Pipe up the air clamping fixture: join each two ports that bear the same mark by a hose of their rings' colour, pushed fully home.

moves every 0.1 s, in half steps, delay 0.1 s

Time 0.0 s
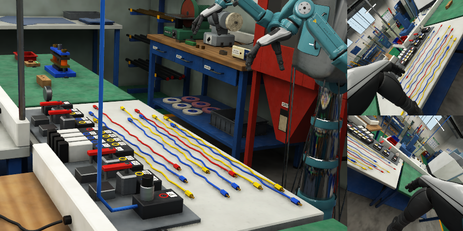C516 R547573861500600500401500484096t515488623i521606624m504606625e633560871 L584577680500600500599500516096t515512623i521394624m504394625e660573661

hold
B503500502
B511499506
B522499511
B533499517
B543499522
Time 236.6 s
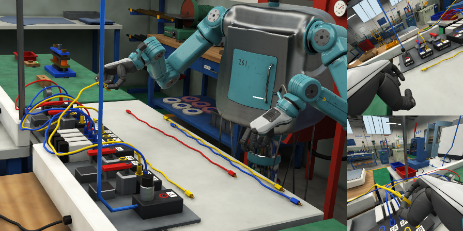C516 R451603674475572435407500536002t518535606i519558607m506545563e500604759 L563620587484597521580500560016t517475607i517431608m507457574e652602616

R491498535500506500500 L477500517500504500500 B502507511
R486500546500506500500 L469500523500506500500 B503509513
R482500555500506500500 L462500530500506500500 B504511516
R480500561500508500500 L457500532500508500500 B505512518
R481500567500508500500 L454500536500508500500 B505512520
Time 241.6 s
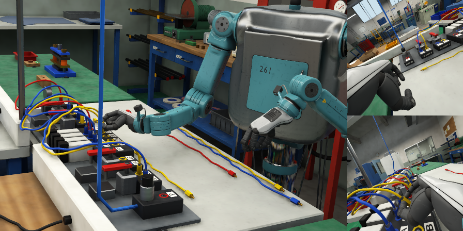C516 R446634673407535487480483596002t517535606i518558607m506545563e532621716 L563620587485597520580500560016t517475607i517431608m507457574e652609607

hold
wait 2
R500506502498500500500
R500512502496500499500
R501516504494500499500
R501516504494500499500
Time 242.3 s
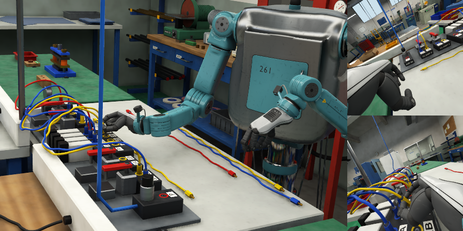C516 R446636673407535486480485597002t517535606i518558607m506545563e533621716 L563620587485597520580500560016t517475607i517431608m507457574e652609607

R500514502
R500514500
R502514500
R503512503
hold
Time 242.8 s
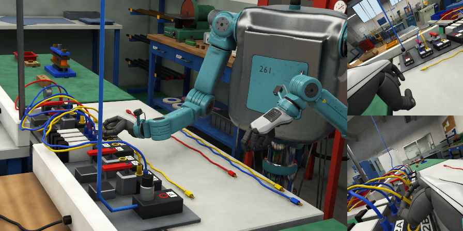C516 R447639674408535485480487597002t518535606i519558607m506545563e533621716 L563620587485597520580500560016t517475607i517431608m507457574e652609607

R502506500
R502506500
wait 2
Rt501508496i501494497
Rt501506497i501495498
R505502503495500497500i501496498
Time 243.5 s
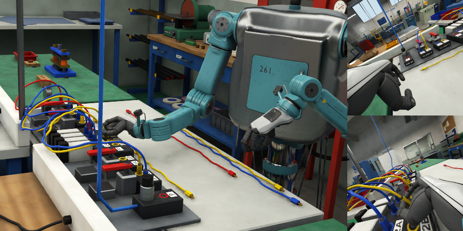C516 R447640674408535485480487597002t518535606i519558607m506545563e533621716 L564620587485597520580500560016t517475607i517431608m507457574e652609607

R511500507489500493500t500505497
R513500507487500493500t499504498i500497499
R513502507487500493500
R513502507489500493500
R513502507491500496500t500504498
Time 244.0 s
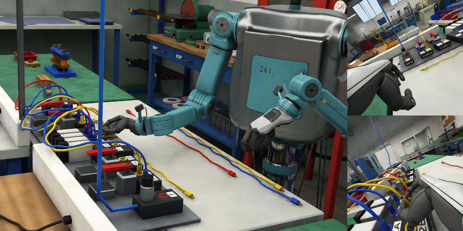C516 R449639675409538482479496598003t518534607i518558607m506545563e536622718 L564620587485597520580500560016t517475607i517431608m507457574e652609607

Ri500498499
Rt500503498
hold
hold
Rm500500501
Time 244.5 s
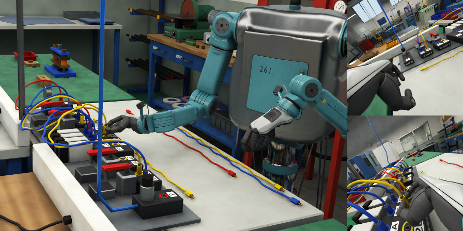C516 R450639676410539481479500598003t519534606i518558607m506545563e537622720 L563620587485597520580500560016t517475607i517431608m507457574e652609607

Rt499504498i501497499
R502504500t500509495i502492496m500499502
Rt501515491i503487492
R502508500500500498500t501517490i503485491m500500499
R501510502t501518490i503484491
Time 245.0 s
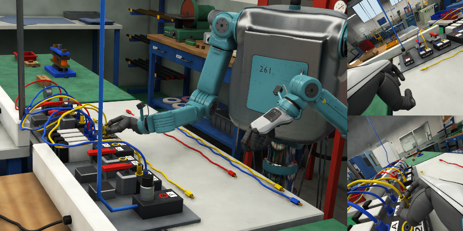C516 R450639676410539481479500598002t519534606i519558607m506544565e537622720 L564620587485597520580500560016t517475607i517431608m507457574e652609607

R502514500
R502516499
R502518499t499518489
R502512499
R502512499
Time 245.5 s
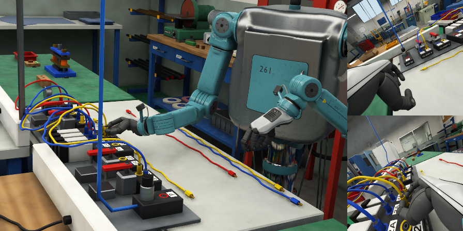C516 R450641676410539481479500598001t521535607i519558607m506545563e537622719 L564620587485597520580500560016t517475607i517431608m507457574e652609607

hold
hold
hold
hold
R502506499t499509495i501491495
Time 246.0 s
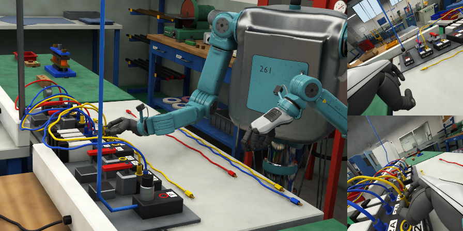C516 R450641676410539481479500598001t520535607i519558607m506545563e537622719 L564620587485597520580500560016t517475607i517431608m507457574e652609607

R502500500501502496500t500500499i500499500
R500494500501504486500t500499500i500501500
R498488500504508476500t500499500i500502500
R496484499505510470500t500498500i500502500
R496482499504510468500t500497500i500503500
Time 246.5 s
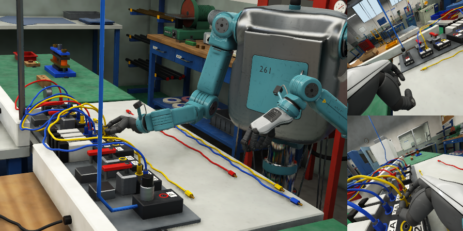C516 R450641676413548484482500598004t520533607i518559608m506545563e537622717 L564620587485597520580500560016t517475607i517431608m507457574e652609607

R496484499504508468500t501495501i500503500
R498484500504508468500t500498500i500503500m500500501e473488466
R498484500504510468500t499500500m500499505e470484465
R496486499505510470500t498501499m500498507
R498492500503506480500i499501500m500499507
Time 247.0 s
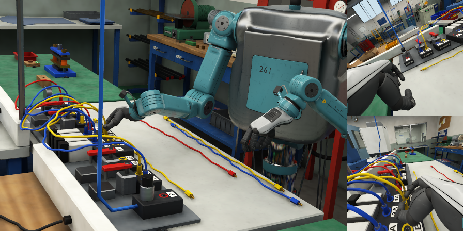C516 R450638676428569492490501599010t521529607i518563608m506545564e531620708 L564620587485597520580500560016t517475607i517431608m507457574e652609607

Rt498500500m500500506
hold
Rt499500500
hold
Rm500500501
hold
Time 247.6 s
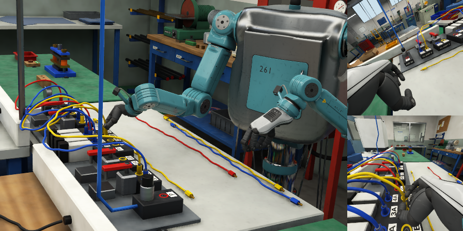C516 R450636676436577496493500600009t518530606i518564608m506543574e529618705 L563620587485597520580500560016t517475607i517431608m507457574e652609607

R498500500t500505500i501495500
R494500499
R492498498i501495500
R496500499i500495500
Rt500501500i500495500
Rt500501500i500495500
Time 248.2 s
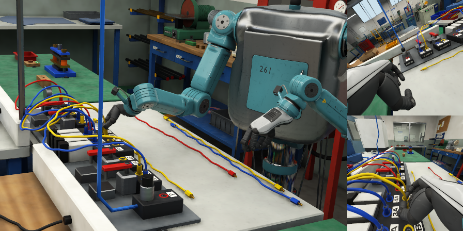C516 R449636676436577496493500600000t518535607i518557608m506543574e528618704 L563620587485597520580500560016t517475607i517431608m507457574e652609607

Rt500502500i501495500
Rt500503500i501495500
R500500498t500504500i501495499
R502500499i500499499
R504502499t500505496i501494496
R506508500t502515491i503485490m500500497
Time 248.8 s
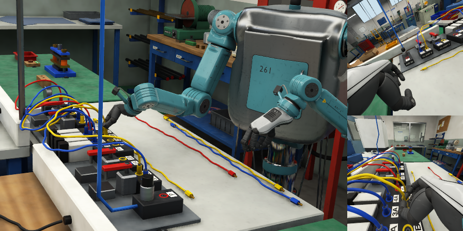C516 R449636676436577495493500600000t518537608i519554609m506543574e529618705 L563620587485597520580500560016t517475607i517431608m507457574e652609607

R506512500t503520486i505479485
R504516501t503522485i505478484m500500497
R500522500t503524483i506477482m500500497
R500528500t503525483i506477482m500500497
R500530498m500500497
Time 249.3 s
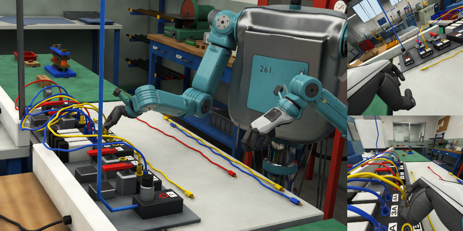C516 R450637676435576496493500600000t519538605i519553606m507543570e530618705 L564620587484597520580500560016t517475607i517431608m507457574e652609607

R502530500i505477484m500500497
R502530500t502523486m500500497
R502532500m500500497
Rm500500497
hold
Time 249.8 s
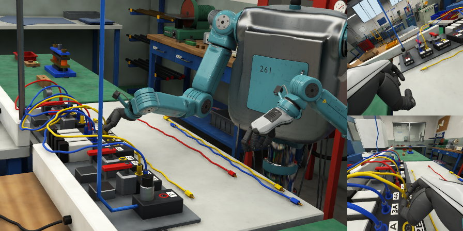C516 R449639676435576495493500600000t519538603i520553605m507543566e530618705 L564620587484597520580500560016t517475607i517431608m507457574e652609607

Rm500501498
hold
Rm500501499
hold
R502516500
R502510500
R500504500
R498500500
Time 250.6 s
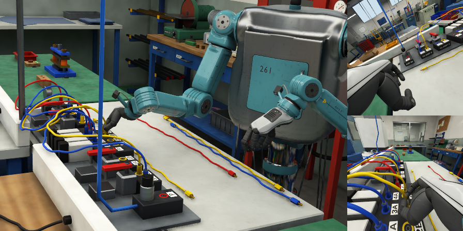C516 R450639676436576495493500600000t519538604i520553606m507545563e530618704 L564620587485597520580500560016t517475607i517431608m507457574e652609607

R498500500
Rt503524484
Ri505477483
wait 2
Rt502521486i504480485m500500501
Rt500509495i501493494m500499505
Rt499494501i499509500m500499509
Rt498488502i498515501m500499506
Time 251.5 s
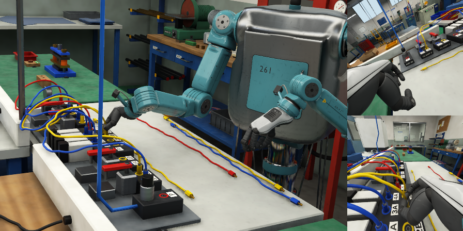C516 R449638676436577496493500600000t519538605i519553606m507544564e529618704 L564620587485597520580500560016t517475607i517431608m507457574e652609607

Rt499486503i498516502
Ri499510502m500500502
Rt500497500i500502500m500500504
hold
hold
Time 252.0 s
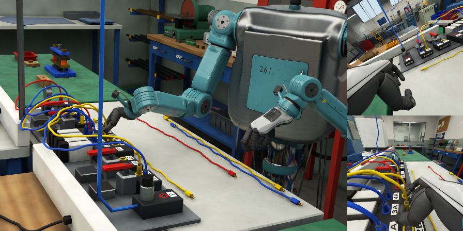C516 R449639676436577496493500600017t517525607i517570608m507543571e529618704 L563620587485597520580500560016t517475607i517431608m507457574e652609607

hold
R506494500
R516484500
R528474503
R534466504
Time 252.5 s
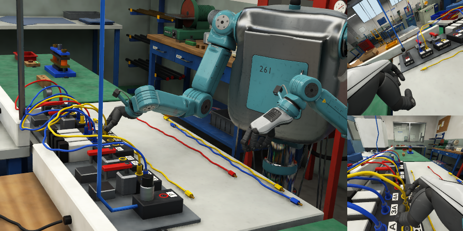C516 R450638676436577496493500600016t517525606i517569607m507543574e530618704 L563620587485597520580500560016t517475607i517431608m507457574e652609607

R538456505
R544446507
R548434508e532506481
R548426506e550502457
R547430502502492499500e550500459
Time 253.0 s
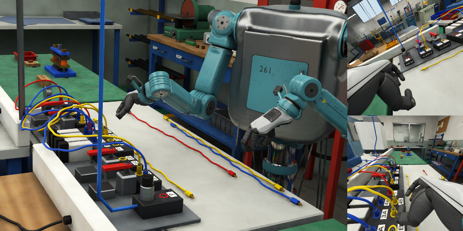C516 R461624677436577495493500600016t517525606i517569607m507543574e535620704 L563620587485597520580500560016t517475607i517431608m507457574e652609607

R543444492503478497500e536500480
R534462486501468494500e520504503
R523478481502464492500e506506516
R518492480504462493500e501508521
R516498479504462493500e503508521
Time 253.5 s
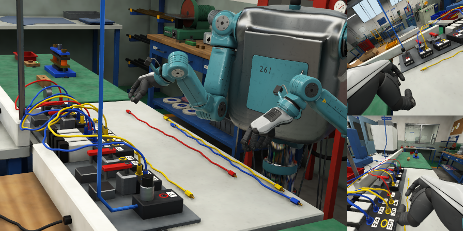C516 R472611675441579484473500596016t517525606i517569607m507543574e543620700 L563620587485597520580500560016t517475607i517431608m507457574e652609607

R516500479502462492500e503506521
R514502479502462492500
R512504478504462493500
R510506478506462493500
R509504480505462495500
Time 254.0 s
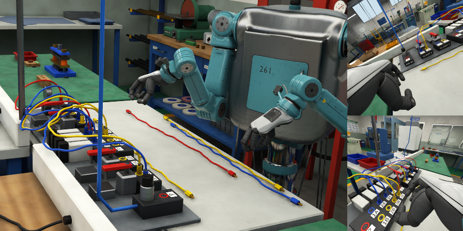C516 R476612669456584468442500581016t517525606i517569607m507543574e544622706 L563620587485597520580500560016t517475607i517431608m507457574e652609607

R509504480505462495500e489502526
R511506480505462495500e480502530
R510506478505462495500e481500526
R510508478505462495500e486500521
R510506478505464495500e487500517
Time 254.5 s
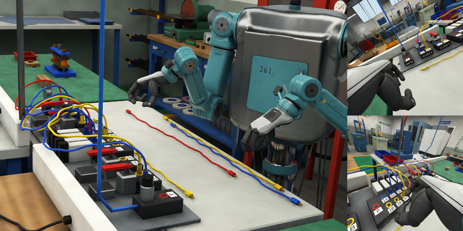C516 R479613663470587461420499559016t517525606i517569607m507543574e541623712 L564620587485597520580500560016t517475607i517431608m507457574e652609607

R512508478507464496500
R510508478507462498500
R510508478507462498500e477496525
R510508478507462498500e471494526
R510510478507462498500e476494521
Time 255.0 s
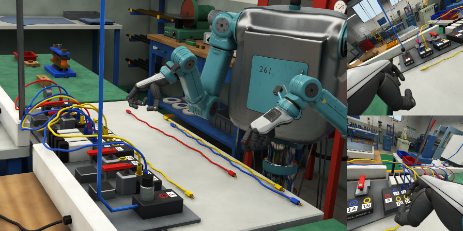C516 R483615656489591459403499526016t517525606i517569607m507543574e537622717 L564620587485597520580500560016t517475607i517431608m507457574e652609607

R510512478507462498500
R510512478508464500500
R509512480506466500500
R506510483504472499500
R505506489504482501500
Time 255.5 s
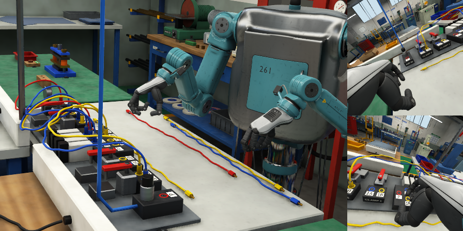C516 R486619651503593464400500492016t517525606i517569607m507543574e532621721 L563620587485597520580500560016t517475607i517431608m507457574e652609607

R503502495502490500500
R501502496500494500500
R498502500500498500500
R500500500
hold
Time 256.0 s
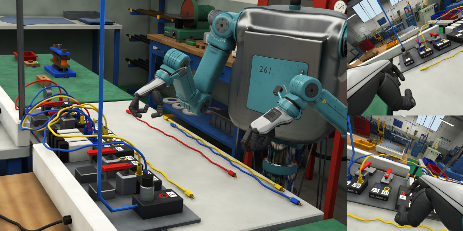C516 R486620649506594467402500483016t517525606i517569607m507543574e530621722 L563620587485597520580500560016t517475607i517431608m507457574e652609607

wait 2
B500499495
B500498482
B499497464
B499496449
B499495441
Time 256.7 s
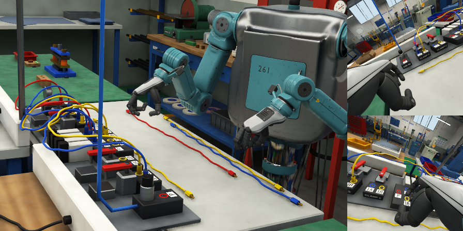C516 R484619656504594466401500488016t517525606i517569607m507543574e531621727 L557620590486597521583500556016t517475607i517431608m507457574e647609605

B499495443
B500496452
B500498467
B500499485
B500499488
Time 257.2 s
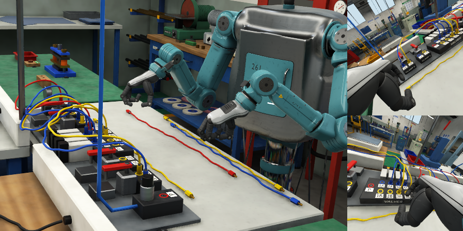C516 R477620683498594466400500507016t517525606i517569607m507543574e537621743 L536620604490597523592500539016t517475607i517431608m507457574e627609602

B500498475
B499496457
B499495445
B499495442
B499496447
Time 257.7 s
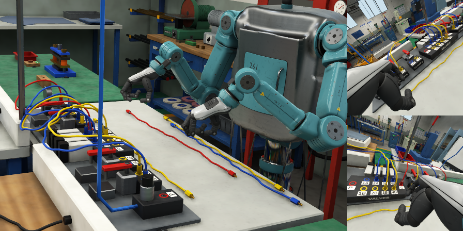C516 R475619700494594467402500519016t517525606i517569607m507543574e542621753 L525620615493597525596500528016t517475607i517431608m507457574e615609601

B499497459
B500498477
hold
hold
hold
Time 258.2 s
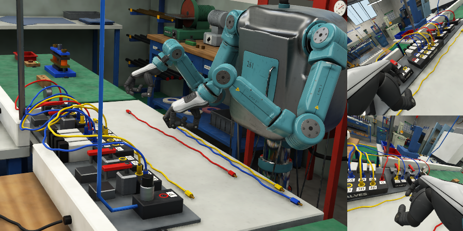C516 R475619718489594468405500531016t517525606i517569607m507543574e548621762 L514620627496597525599500516016t517475607i517431608m507457574e601609603

hold
hold
hold
hold
R514502518504490499500 L533502484498496500500
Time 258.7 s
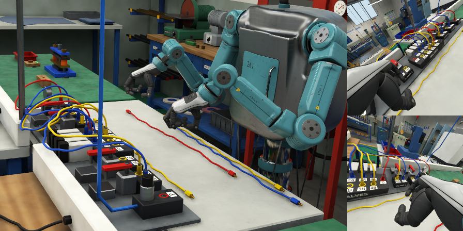C516 R475619718489594468405500531016t517525606i517569607m507543574e548621762 L514620627496597525599500516016t517475607i517431608m507457574e602609603

R527504534507482498500 L568504468494492499500
R535504542509478498500 L586506460492492498500
R533506541511478499500 L584506459492492498500
R529508540511478499500 L583508459492492498500
R525508539509478498500 L583508459492490498500
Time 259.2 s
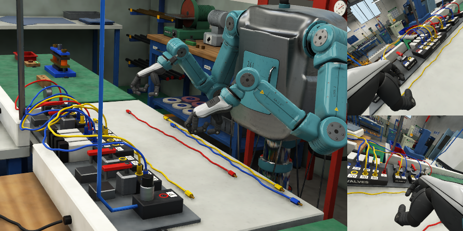C516 R482621727495596473401499515016t517525606i517569607m507543574e553620771 L532621618495598520597500522016t517475607i517431608m507457574e617609598

R525510539509478498500 L583510459495490497500
R523514539511478499500 L583514459495492497500
R524518537510478501500 L581518457493492496500
R526522537510478501500 L579522456492492498500
R529526540510478501500 L577526457492490498500e599466515
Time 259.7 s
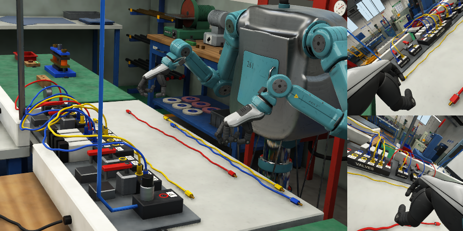C516 R489624737501598481400500495016t517525606i517569607m507543574e561616784 L553625606496599513595500530016t517475607i517431608m507457574e643603594

R531530541510478501500 L577530457493490496500e593468525
R531532539510480501500 L578534460493492496500e590468535
R533534539510480502500 L578536462493492496500e586470544
R537536542508480502500 L579538466493492496500
R541538543508482502500 L579538466495492497500
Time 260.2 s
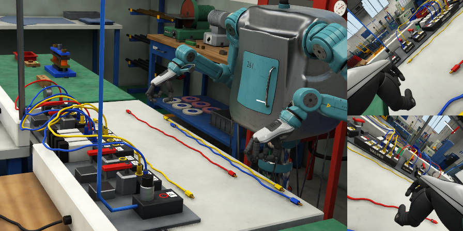C516 R497632747502599490403500477016t517525606i517569607m507543574e576610795 L572632597496600508593501537016t517475607i517431608m507457574e668595601

R541540543508482502500 L579540466495492497500
R537540540508482502500 L577540466493492496500
R532538537508482502500 L572540469493492496500
R527534532507484504500 L563534472495492497500
R519524523505488503500 L547526479497494497500
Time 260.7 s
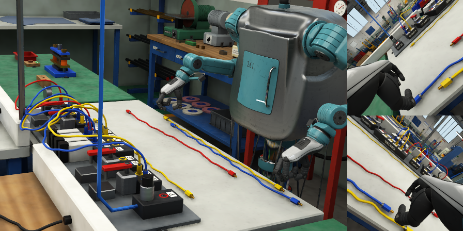C516 R507643759501600498408500460016t517525606i517569607m507543574e592600802 L593643587499600501590500544016t517475607i517431608m507457574e684587615

R513516516504492501500 L531516485
R506510508 L515508491498498500500
hold
L500502498
hold
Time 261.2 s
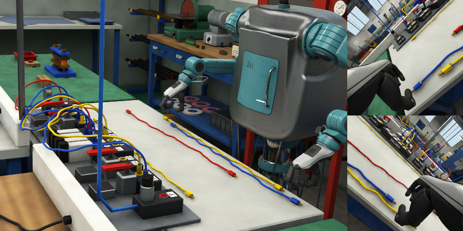C516 R510646762500600500411500455016t517525606i517569607m507543574e596596803 L599646584500600500589500546016t517475607i517431608m507457574e687584620

hold
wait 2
R503514480503498497500t500501500 L491524512503494495500i500501500
R507526463503498495500t500506498i500495498m500500499 L482548522504486491500t500496499i501504499m500500499
R506534458503500495500t500502500i500498500m499500500 L482550520504488493500t500499499i500501499m499500500
R506534467501500494500t500504499i500496499 L491540512503494497500t500496499i501504499m500500498
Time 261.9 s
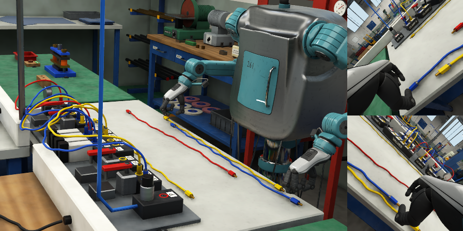C516 R510649758502600501411502454014t517527606i517567607m507543574e594599802 L597651586503600502586496550014t517474606i517433608m507457574e684590621

R505532481t501510497i502491497m500500497 L499532504t500501501i500499501m500500501
R502528492t500499500i500500501m500500501 L500528502t500501501
R500520498t501504499i501495499m500500499 L500518500
R498512500t500495502i499504502m500500502 L500508500
R492506498 Li499498501
